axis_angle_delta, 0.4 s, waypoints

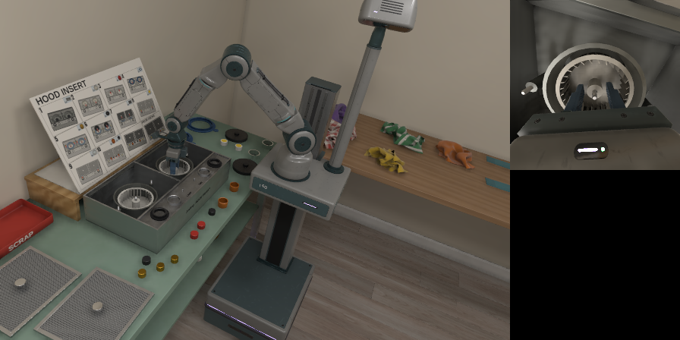R 230 -442 887, 0 0 -100, -95 -32 0, 41. Base. Camera 1362 277 1834, -79 -26 -56, -41 90 16

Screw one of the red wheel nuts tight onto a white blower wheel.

position: 0.8 0.7 7.2; rotation: 0.42 -0.91 0.00 0.5
base: 0.0 0.0 0.0
